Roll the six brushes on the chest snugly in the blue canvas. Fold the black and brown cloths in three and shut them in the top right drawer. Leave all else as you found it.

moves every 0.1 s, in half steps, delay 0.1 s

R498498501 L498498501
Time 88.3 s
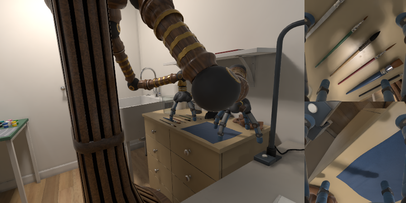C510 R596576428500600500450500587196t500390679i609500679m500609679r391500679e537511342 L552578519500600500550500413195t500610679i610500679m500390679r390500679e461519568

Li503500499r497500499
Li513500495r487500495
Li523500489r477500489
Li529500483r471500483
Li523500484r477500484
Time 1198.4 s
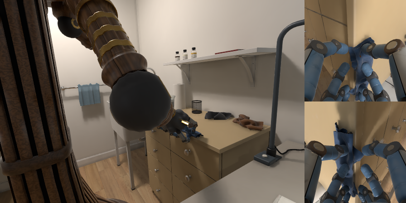C510 R542584449551576541414540532044t500468679i532500679m500532679r468500679e494511319 L526584480562575522516460590043t500532679i532500679m500469679r468500679e452487553

hold
hold
hold
hold
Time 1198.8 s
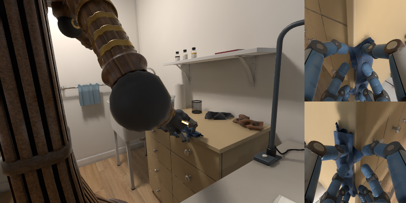C510 R542584449551576541414540532044t500468679i532500679m500532679r468500679e494511319 L526584480562575522516460590043t500532679i532500679m500469679r468500679e452487553

Rt500502499
hold
hold
hold
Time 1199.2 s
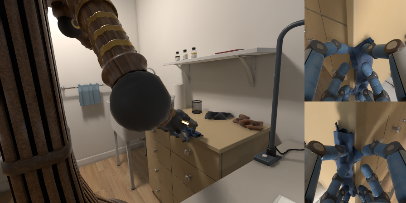C510 R543584449551576541414540532044t500468679i532500679m500532679r468500679e494511319 L526584480562575522516460590043t500532679i532500679m500469679r468500679e452487553

hold
hold
Rt500501500
hold
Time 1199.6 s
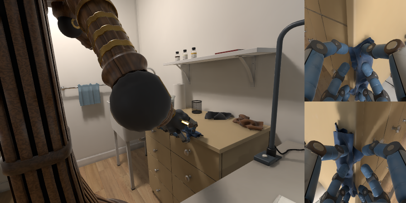C510 R543584449551576541414540532044t500468679i532500679m500532679r468500679e494511319 L526584480562575522516460590043t500532679i532500679m500469679r468500679e452487553

hold
hold
hold
Lr504496498
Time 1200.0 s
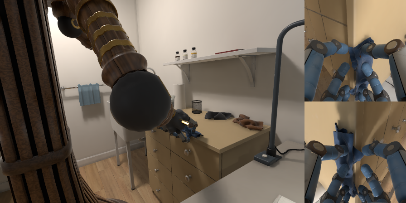C510 R543584449551576541414540532044t500468679i532500679m500532679r468500679e494511319 L526584480562575522516460590043t500532679i532500679m500469679r468500679e452487553

hold
hold
Lr503496499
hold
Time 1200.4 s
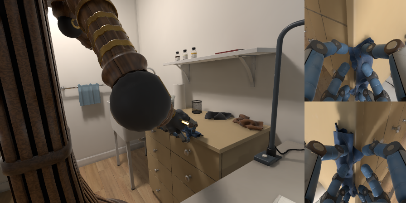C510 R543584449551576541414540532044t500468679i532500679m500532679r468500679e494511319 L526584480562576522516460590043t500532679i532500679m500469679r468500678e452487553

hold
hold
hold
hold
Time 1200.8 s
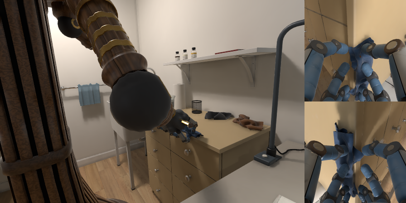C510 R543584449551576541414540532044t500468679i532500679m500532679r468500679e494511319 L526584480562576522516460590043t500532679i532500679m500469679r468500678e452487553

hold
Lr503496500
hold
Rt500502499
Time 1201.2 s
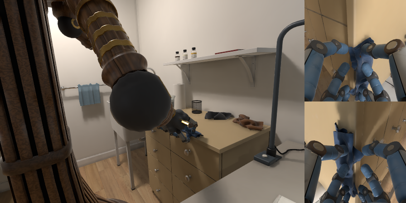C510 R543584449551576541414540532044t500468679i532500679m500532679r468500679e494511319 L526584480562576522516460590043t500532679i532500679m500469679r468500679e452487553

hold
Rt500502500
Rt500502500
hold
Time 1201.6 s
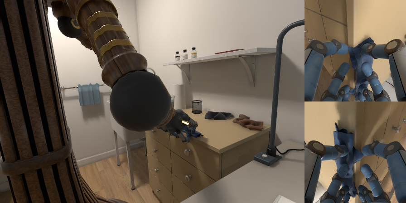C510 R543584449551576541414540532044t500468679i532500679m500532679r468500679e494511319 L526584480562576522516460590043t500532679i532500679m500469679r468500679e452487553

hold
hold
hold
hold
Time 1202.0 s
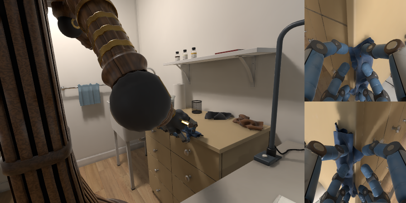C510 R543584449551576541414540532044t500468679i532500679m500532679r468500679e494511319 L526584480562575522516460590043t500532679i532500679m500469679r468500679e452487553

hold
hold
hold
hold
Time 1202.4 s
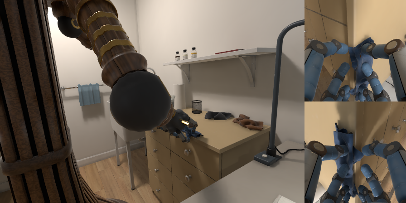C510 R543584449551576541414540532044t500468679i532500679m500532679r468500679e494511319 L526584480562576522516460590043t500532679i532500679m500469679r468500679e452487553

hold
hold
hold
hold
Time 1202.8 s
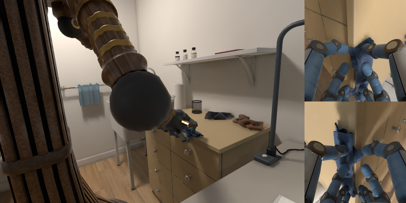C510 R543584449551576541414540532044t500468679i532500679m500532679r468500679e494511319 L526584480562575522516460590043t500532679i532500679m500469679r468500679e452487553

Rt500502499
hold
hold
hold
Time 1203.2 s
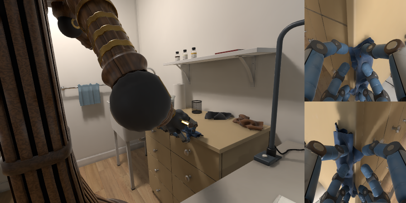C510 R543584449551576541414540532044t500468679i532500679m500532679r468500679e494511319 L526584480562575522516460590043t500532679i532500679m500469679r468500679e452487553

hold
hold
hold
hold
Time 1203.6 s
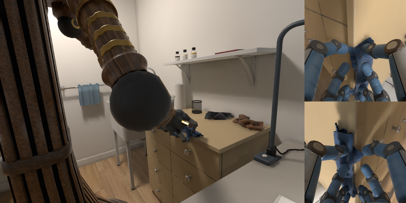C510 R543584449551576541414540532044t500468679i532500679m500532679r468500679e494511319 L526584480562575522516460590043t500532679i532500679m500469679r468500679e452487553

hold
hold
hold
Lr502496499
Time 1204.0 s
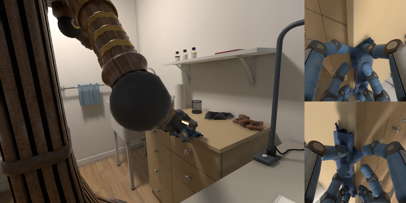C510 R543584449551576541414540532044t500468679i532500679m500532679r468500679e494511319 L526584480562575522516460590043t500532679i532500679m500469679r468500679e452487553

hold
Rt500501500
hold
hold
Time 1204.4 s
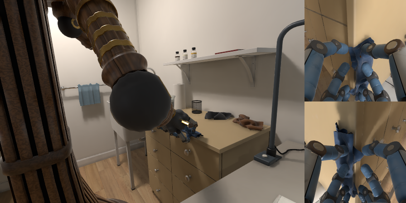C510 R543584449551576541414540532044t500468679i532500679m500532679r468500679e494511319 L526584480562576522516460590043t500532679i532500679m500469679r468500678e452487553

hold
hold
Rt500502500
hold
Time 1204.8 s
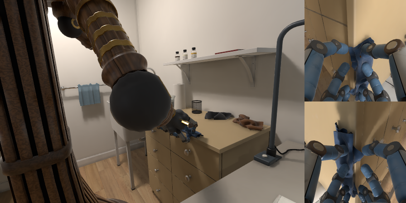C510 R543584449551576541414540532044t500468679i532500679m500532679r468500679e494511319 L526584480562576522516460590043t500532679i532500679m500469679r468500678e452487553

Lr503496500
hold
hold
hold
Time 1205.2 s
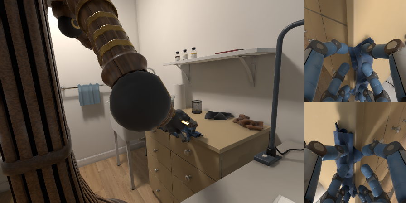C510 R543584449551576541414540532044t500468679i532500679m500532679r468500679e494511319 L526584480562576522516460590043t500532679i532500679m500469679r468500679e452487553

hold
hold
Rt500502499
hold
